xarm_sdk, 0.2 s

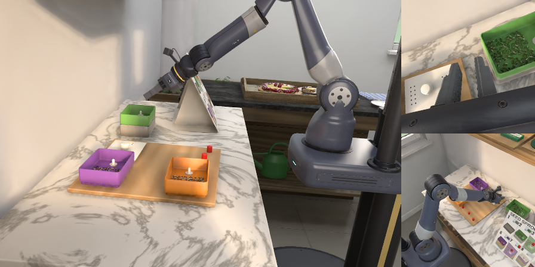R 666 -79 176, 78 -9 -62, -11 -99 0, 21. Base. Camera 441 1133 466, 3 -95 -33, -100 -5 7
arm.set_servo_cartesian([666.1, -78.7, 176.0, 179.7, -51.4, -6.0])
arm.set_gripper_position(159)
base.move(0.0, 0.0, 0.0)

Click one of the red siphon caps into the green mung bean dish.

arm.set_servo_cartesian([652.8, -68.7, 179.7, 179.9, -49.8, -7.9])
arm.set_gripper_position(190)
base.move(0.0, 0.1, 0.0)
